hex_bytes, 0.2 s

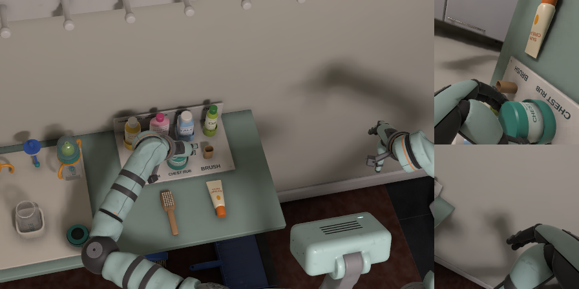R 518 1321 733, 0 100 0, 0 0 100, 81, tips 13 -10 103, 18 89 104, 3 90 105. L 67 1632 864, -10 91 40, -97 -1 -23, 47, tips 13 -9 105, 18 -69 105, 4 -69 105. Base. Camera 1682, 9 87 48, 99 -11 0

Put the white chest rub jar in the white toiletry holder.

8008008008008008000008008008008008008008008008008167FF835800800800997800800800800800800800800800800800800
